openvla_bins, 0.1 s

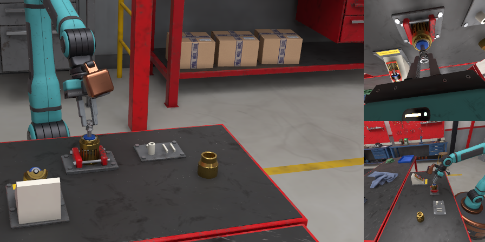R -260 2 1706, 15 99 -2, 91 -13 40, 21. Camera 865, 6 -91 -42

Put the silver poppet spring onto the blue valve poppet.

128 130 129 128 128 128 42
